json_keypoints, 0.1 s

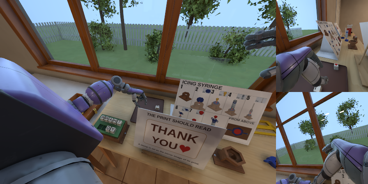R 427 -34 492, -11 85 -52, 89 32 33, 96, tips 15 -12 123, 21 106 124, 4 106 125, -13 107 122. L 438 278 99, -14 -54 -83, -84 51 -19, 19, tips 15 -23 124, 15 -70 126, 7 -44 74, -10 -40 66. Base. Camera 99 51 559, 60 46 -65, 61 -79 0
{"right": {"points": [440.6, -135.2, 554.9, 375.8, -52.3, 473.1, 479.0, -15.3, 511.1], "thumb": [15.0, -12.0, 123.1], "index": [21.1, 105.6, 124.2], "middle": [4.0, 106.3, 125.3], "ring": [-12.5, 106.7, 121.6]}, "left": {"points": [455.3, 342.5, 198.6, 421.9, 287.7, 95.3, 454.9, 267.9, 102.5], "thumb": [15.4, -22.9, 123.9], "index": [14.7, -70.2, 125.6], "middle": [6.5, -43.8, 74.0], "ring": [-10.2, -40.1, 65.9]}, "base": [0.0, 0.0, 0.000]}

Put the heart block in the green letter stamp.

{"right": {"points": [440.8, -135.3, 554.5, 376.0, -52.3, 472.8, 479.2, -15.4, 510.7]}, "left": {"points": [466.0, 291.7, 200.1, 424.6, 248.9, 94.1, 454.4, 224.3, 99.6], "thumb": [15.5, -22.7, 123.9], "index": [15.4, -70.5, 125.6], "middle": [6.5, -44.0, 74.2], "ring": [-10.3, -40.1, 66.0]}, "base": [-0.1, 0.2, 0.000]}
